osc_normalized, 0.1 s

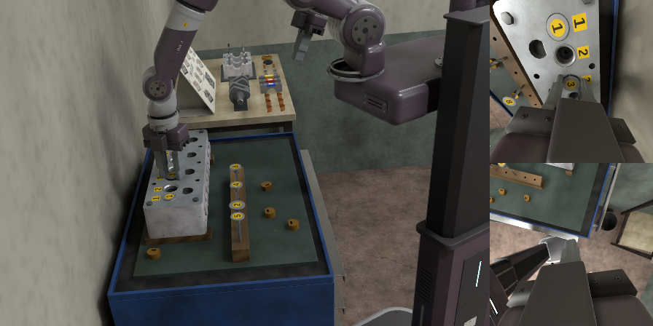R 343 160 272, 2 40 -92, 100 -4 0, 0. L 203 617 124, 0 1 -100, 75 66 0, 32. Base. Camera -853 950 736, 78 -39 -48, -48 -87 -8

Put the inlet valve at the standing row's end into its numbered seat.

[0.000, 0.000, 0.000, 0.000, 0.000, 0.000, 1.00, 0.000, 0.000, 0.000, 0.004, -0.006, 0.000, 0.52, 0.000, 0.000, 0.000]
